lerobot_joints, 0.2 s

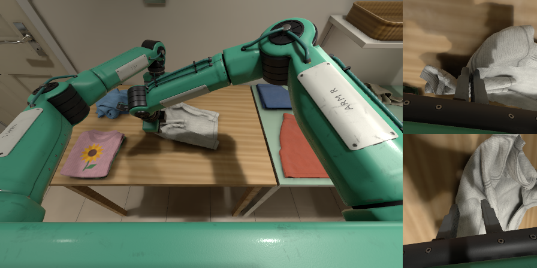R joints 99 -9 -113 86 79 -68 10, 557 171 92, 36 0 -93, 93 -1 36, 35. L joints 78 20 -79 53 -95 101 28, 720 187 86, -26 1 -97, -9 -100 2, 4. Torso joints 579. Base. Head 0 53. Camera 131 2 601, 60 0 -80, 0 -100 0
{"right_j1.pos": 99.1, "right_j2.pos": -8.6, "right_j3.pos": -113.4, "right_j4.pos": 85.9, "right_j5.pos": 78.7, "right_j6.pos": -67.9, "right_j7.pos": 9.7, "right_grip.pos": 32, "left_j1.pos": 78.2, "left_j2.pos": 19.8, "left_j3.pos": -79.4, "left_j4.pos": 53.2, "left_j5.pos": -95.2, "left_j6.pos": 101.1, "left_j7.pos": 28.1, "left_grip.pos": 4, "t1.pos": 578.9, "forward.pos": 0.0, "left.pos": 0.0, "turn_left.pos": 0.0, "pan.pos": -0.1, "tilt.pos": 52.8}

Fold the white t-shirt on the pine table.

{"right_j1.pos": 98.8, "right_j2.pos": -8.7, "right_j3.pos": -113.3, "right_j4.pos": 84.5, "right_j5.pos": 78.9, "right_j6.pos": -67.8, "right_j7.pos": 8.4, "right_grip.pos": 32, "left_j1.pos": 78.2, "left_j2.pos": 19.8, "left_j3.pos": -79.4, "left_j4.pos": 53.2, "left_j5.pos": -95.2, "left_j6.pos": 101.1, "left_j7.pos": 28.2, "left_grip.pos": 5, "t1.pos": 578.9, "forward.pos": 0.0, "left.pos": 0.2, "turn_left.pos": 0.0, "pan.pos": -0.2, "tilt.pos": 52.8}
